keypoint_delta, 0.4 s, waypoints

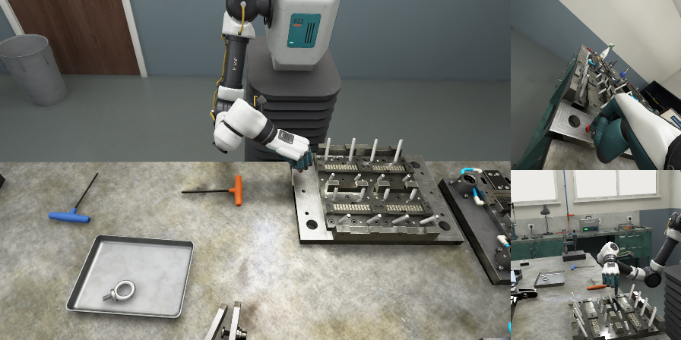R 152 640 581, 30 95 -7, 93 -31 -20, 0, tips 21 44 81, 17 46 124, 6 44 75, -10 40 66, -22 39 60. Camera 686, 3 75 66, 100 -5 0

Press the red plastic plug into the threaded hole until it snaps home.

R500499500499501500499501500t500500500i500499499m500500500r500500500l500499501
